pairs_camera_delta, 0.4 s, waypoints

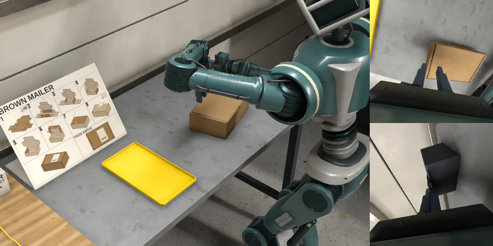R 87 -278 2160, -82 -23 52, 7 86 50, 0. L 61 -98 1746, 7 73 68, 45 -63 63, 26. Base. Camera 1120, -1 -81 -59

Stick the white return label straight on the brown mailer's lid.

R: position x=+5 y=-18 z=-24 rotation rx=-0.3 ry=+0.3 rz=-0.3 grip=-1 | L: position x=+0 y=+0 z=+0 | base forward=+0 left=+0 turn_left=+0.0
